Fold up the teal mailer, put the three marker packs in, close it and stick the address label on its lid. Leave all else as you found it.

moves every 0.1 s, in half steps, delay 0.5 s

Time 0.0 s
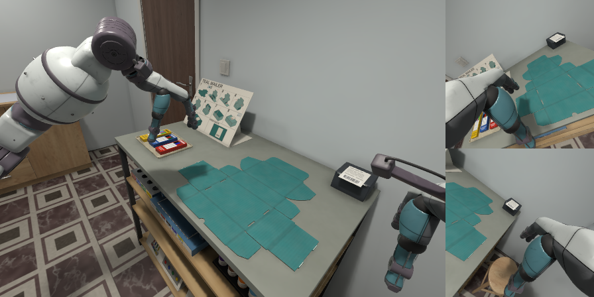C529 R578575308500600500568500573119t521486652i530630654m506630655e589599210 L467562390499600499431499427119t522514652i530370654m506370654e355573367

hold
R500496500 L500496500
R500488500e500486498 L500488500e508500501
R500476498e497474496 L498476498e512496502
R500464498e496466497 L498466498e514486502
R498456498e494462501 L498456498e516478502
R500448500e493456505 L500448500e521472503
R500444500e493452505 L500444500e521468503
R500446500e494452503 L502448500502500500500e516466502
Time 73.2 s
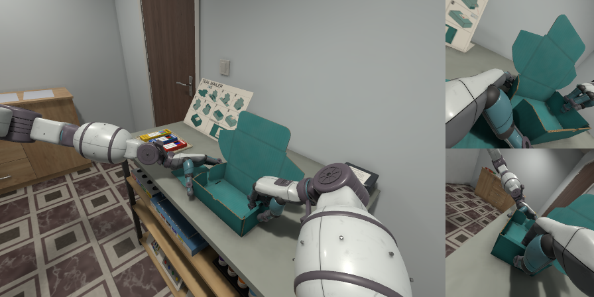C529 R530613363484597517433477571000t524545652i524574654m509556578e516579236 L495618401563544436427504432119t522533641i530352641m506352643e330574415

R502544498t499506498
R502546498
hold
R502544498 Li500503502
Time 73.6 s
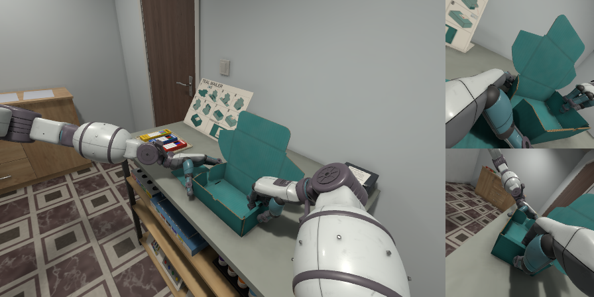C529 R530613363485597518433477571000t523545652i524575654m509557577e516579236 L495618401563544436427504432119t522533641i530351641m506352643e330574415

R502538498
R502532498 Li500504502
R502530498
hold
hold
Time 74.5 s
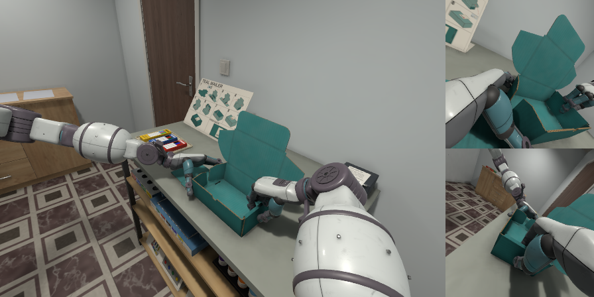C529 R530613363485597518433477571001t523545652i524575654m509557576e517579236 L495618401563544436427504432119t522533641i530352642m506352643e330574415

R498500502485500490500i500500499 Li500495496
R497496504482500486500t500498500 Lt500501499i500497499
R497492504480502483500i500499500 Li500499500
R495492507481500480500t500496500i500502500m500500501
R493496507481500482500t500491499i499507500m500498505
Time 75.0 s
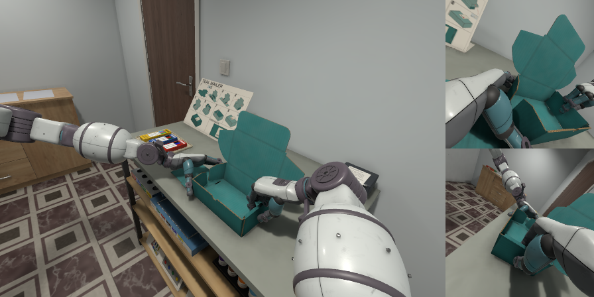C529 R530613363487598516433480571002t523545653i524576655m509557577e517578236 L495618401563544436427504432119t521536638i530351639m506349639e330574415

R493500507484500486500t499488499i499511500m500499507
R495500507489500489500t499488500i499510501m500500507
R496502503493500495500t499495501i499508501m500500507
Rt499500501i499504500m500500507
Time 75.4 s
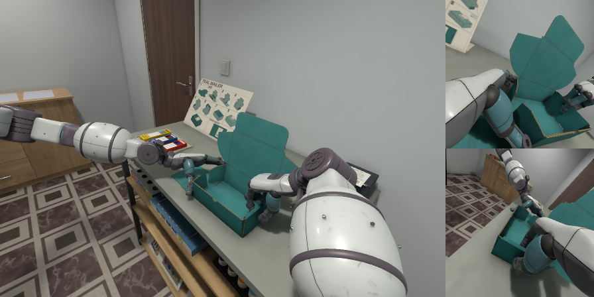C529 R530612363497600503432496573006t523541653i523578654m509557577e520573240 L496618401563544436427504432119t522538637i530347637m506347638e330574415

Rm500499506
Rt500502500i500499500
Ri500498500
Ri500497500m500500501
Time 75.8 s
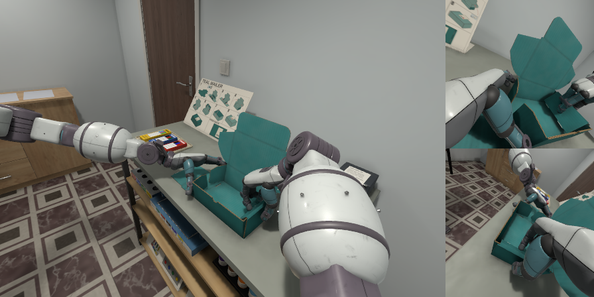C529 R529612364507600493432510573025t522528653i522590655m509556585e521570244 L495618401563544436427504432119t522538637i530347637m506347638e330574415

Ri500496500
Ri500496500
R502504500i500496500
L500504498
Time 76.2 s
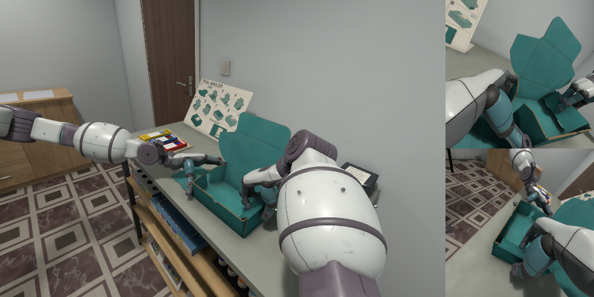C529 R529612364507599493432510573024t521529653i522593655m509555592e521570244 L495618401563544436427504432119t522538637i530347637m506347638e330574415

R500504500t500504499i500495499m500500499
Rt501505499i501494499m500500496 L500502500
Rt501506499i501494499
Rt501507499i501494499m500500496
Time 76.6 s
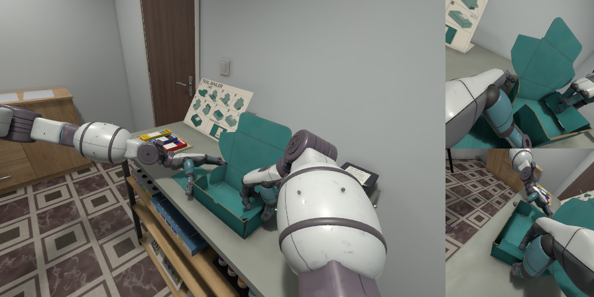C529 R529612364507599493432510573022t521529653i522589655m509555592e521570244 L495618401563544436427504432119t522538637i530347637m506347638e330574415

Rt500508499m500500496
Rt500506499i500495499m500500496
Rt500504500i500497500m500500496
Rt500502500i500498500
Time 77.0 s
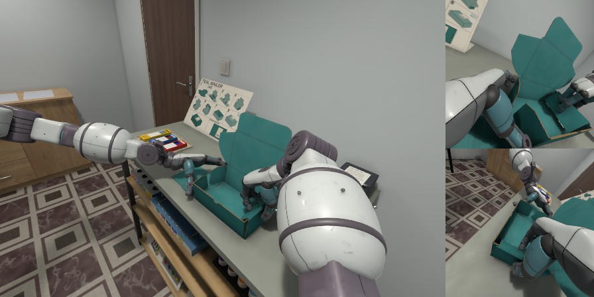C529 R529612364507599492432510573018t522531653i523585654m509555589e521570244 L495618401563544436427504432119t522538637i530347637m506347638e330574415

R506498497511498509500t500501500i500499500m500500501
R509494493525496523500t500500499i500500499
R517490488537496535500i500501500m500500502
R516484486544496543500t500499500i500501500e479542462 L502500498
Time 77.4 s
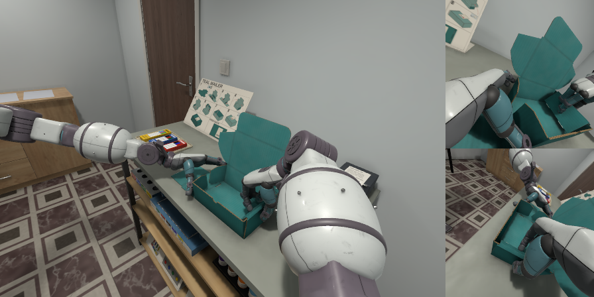C529 R529612364507599492432510573015t522534653i523584654m509555584e521570244 L495618401563544436427504432119t522538637i530347637m506347638e330574415

R515482488544498543500t500499500i500501500e476542471
R511482490537500535500t500498500
R504494499514500512500t500499500
R495510507486500488500
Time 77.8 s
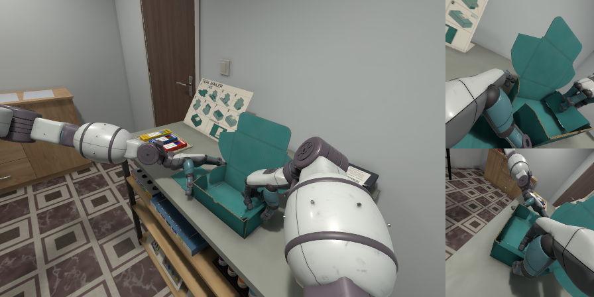C529 R530611364493599507431490571017t522533652i523585654m509555585e519574240 L495618401563544436427504432119t522538637i530347637m506347638e330574415

R487518512467500468500
R487522512458500459500
R491520509458500459500
R493516507463500465500i500499500
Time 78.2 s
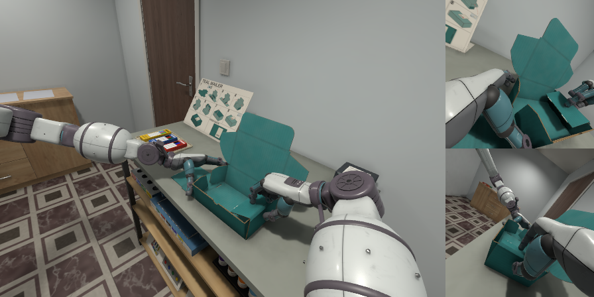C529 R532607362471591529436459565020t521531653i522587654m509555585e515581235 L496618401563544436427504432119t522538637i530347637m506347638e330574415

R497516504475500477500i500498500
R502516500487500490500t501502500
Ri500499500m499500507
Rt500506499i500496500m500499505
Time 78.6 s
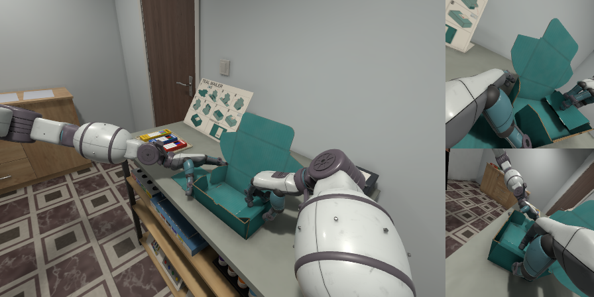C529 R530610364496600505430493571021t521530653i522589654m509555586e520573241 L495618401563544436427504432119t522538637i530347637m506347638e330574415

Rt500506499m500500501
R508516497495500495500i501494499
R510516497493498493500m500500498
R511516494491498491500
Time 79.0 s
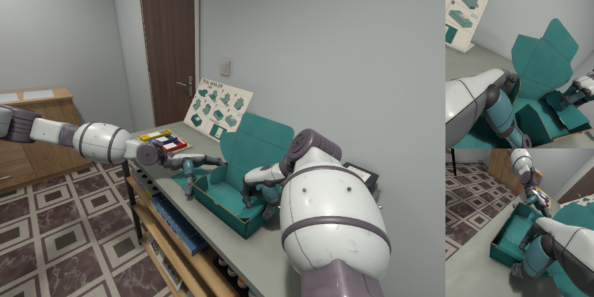C529 R530610364505600495430507571024t521529653i522591654m509555587e521569245 L495618401563544436427504432119t522538637i530347637m506347638e330574415

R511516494489498491500i501494500
R509516495491500491500
R507516493491500491500
R509518491
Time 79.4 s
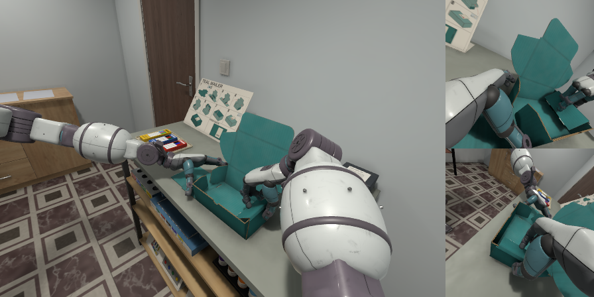C529 R530610364507600494429509570023t521530653i522592654m509554588e521569245 L495618401563544436427504432119t522538637i530347637m506347638e330574415

R511518490
hold
hold
R507518495
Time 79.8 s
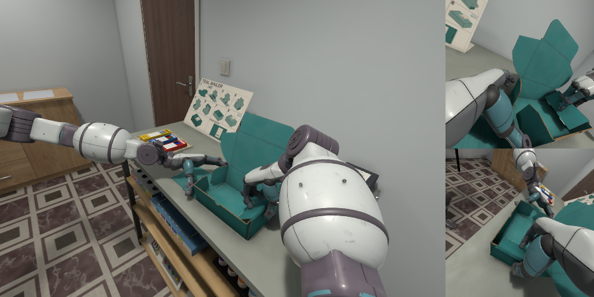C529 R531610364511599490429514569023t521531653i522593654m509554588e522567246 L495618401563544436427504432119t522538637i530347637m506347638e330574415

hold
hold
hold
hold
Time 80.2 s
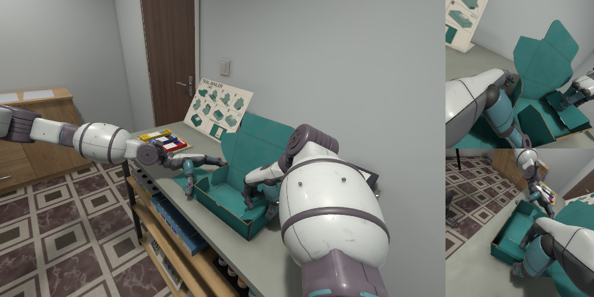C529 R532610363511599490429515569023t521531653i522593654m509554588e522567246 L495618401563544436427504432119t522538637i530347637m506347638e330574415

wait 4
R509518493507500507500e500506482
R513518490517500520500
R515516488524500525500
R511512489526500527500
R509510491526500525500
R507508493524500525500
R507506495523500523500
R505506495521500521500
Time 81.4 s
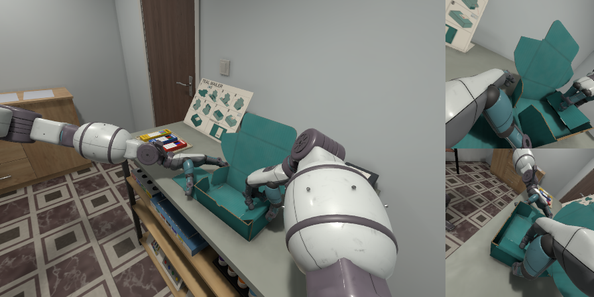C529 R532611362502600498429503570022t521531653i522592654m509554588e521570241 L495618401563544436427504432119t522538637i530347637m506347638e330574415

R503508496
R502508498505502505500t500505500
hold
Rt501505499
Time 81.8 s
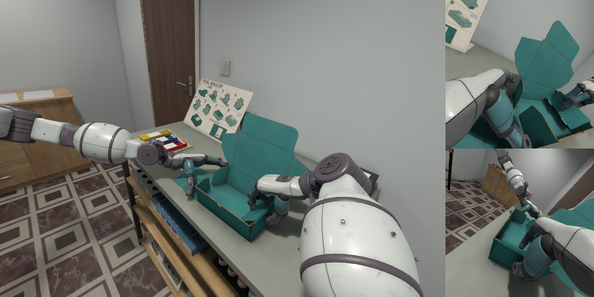C529 R533612362484598515430478568021t521531653i522590654m509554588e518577237 L495618401563544436427504432119t522538637i530347637m506347638e330574415

hold
R498506502493500495500
R497506504484500486500
R493504507477498479500i500496500
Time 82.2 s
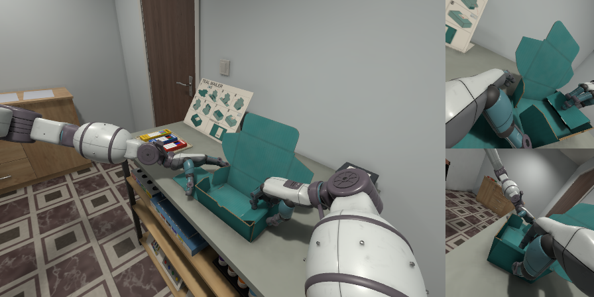C529 R534611361478595522432469567020t521532653i522589654m509555588e517579236 L495618401563544436427504432119t522538637i530347637m506347638e330574415

R491504507474498475500
R493504507472500473500e519462522
R493504507472500473500
R495506505474500475500
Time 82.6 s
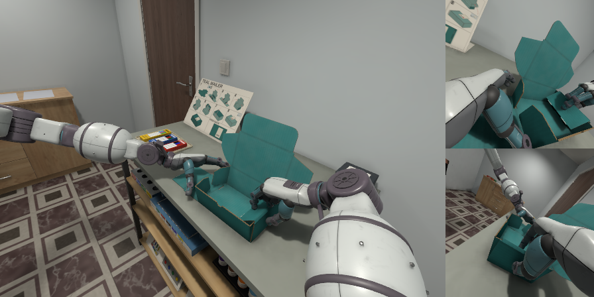C529 R534611361481596519432473568019t521532653i523589654m509554587e518577237 L495618401563544436427504432119t522538637i530347637m506347638e330574415

R497510504479500479500
R500510500495500495500
R504512497512500513500
R507512493521500523500
